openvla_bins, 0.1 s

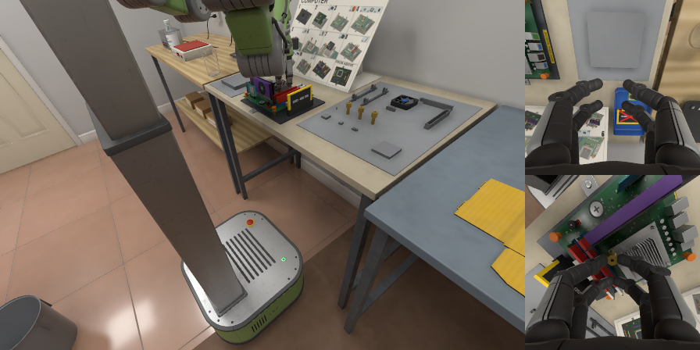R 75 -320 822, 13 74 66, -4 -66 75, 11, tips 18 -13 145, 18 14 146, -18 7 145, -18 -5 145. L -59 -560 995, 13 74 67, -56 -50 66, 28, tips 18 22 146, 18 -22 147, -18 -23 147, -18 22 146. Base. Camera 1193, -13 -74 -66

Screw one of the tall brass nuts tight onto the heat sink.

127 127 130 123 101 104 25 128 127 128 128 128 128 128 128 128 128 128 128 128 128 128 128 128 128 56 128 128 128 128 128 128 128 128 128 128 128 128 128 128 128
